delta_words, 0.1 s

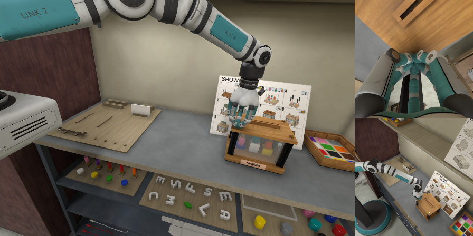R 256 305 564, 0 100 0, -37 0 -93, 3, tips 0 -10 144, 8 -3 144, 5 7 144, -5 8 144, -9 -2 144. Base. Camera 486, 3 46 89, 100 -6 0

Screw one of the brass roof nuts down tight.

R down 4 cw 26 close 3t500503499i494502496m496494496r504494496l507501496 B500500500
